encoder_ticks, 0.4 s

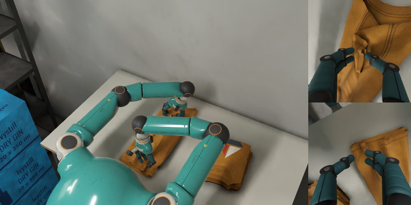R joints 133 34 -80 120 105 -83 36, 314 40 75, -1 -5 -100, 22 97 -5, 25, tips 0 -21 145, 12 20 146, -12 20 146. L joints 120 34 -82 58 -97 104 -19, 628 131 47, -2 38 -92, 38 -85 -36, 25, tips 0 21 145, 12 -20 146, -12 -20 146. Torso joints 354. Camera -362 -589 1327, 55 46 -70, 60 -80 -5
3561,2439,1136,3410,3242,1100,2454,25,0,-21,145,12,20,146,-12,20,146,3417,2438,1114,2708,946,3236,1830,25,0,21,145,12,-20,146,-12,-20,146,354

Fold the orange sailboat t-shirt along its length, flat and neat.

3560,2479,1145,3438,3245,1115,2525,24,0,-22,145,12,21,146,-12,21,146,3408,2471,1114,2756,948,3237,1844,25,0,21,145,12,-20,146,-12,-21,146,354
